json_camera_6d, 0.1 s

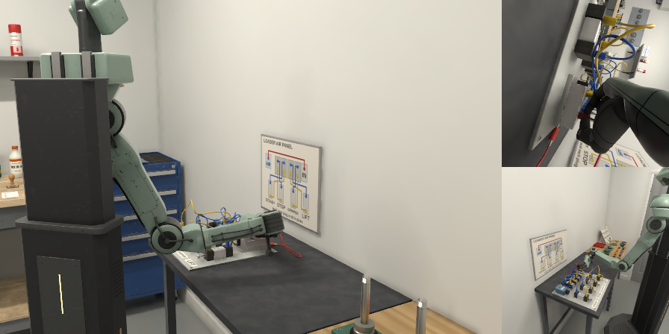R 29 249 1829, 33 25 91, -93 -9 36, 0, tips 23 42 129, 24 68 131, 8 54 76, -14 51 68. Base. Camera 651, 0 -98 -19
{"arm": {"position": [0.029, 0.249, 1.829], "rotation": [-0.172, 0.964, -0.204, -0.928, -0.089, 0.362], "gripper": 0.000, "thumb": [0.023, 0.042, 0.129], "index": [0.024, 0.068, 0.131], "middle": [0.008, 0.054, 0.076], "ring": [-0.014, 0.051, 0.068]}, "base": [0.000, 0.000, 0.000]}

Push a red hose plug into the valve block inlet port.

{"arm": {"position": [0.029, 0.249, 1.829], "rotation": [-0.171, 0.964, -0.205, -0.928, -0.088, 0.362], "gripper": 0.000, "thumb": [0.023, 0.041, 0.129], "index": [0.025, 0.068, 0.131], "middle": [0.008, 0.054, 0.076], "ring": [-0.014, 0.051, 0.068]}, "base": [0.000, 0.000, 0.000]}
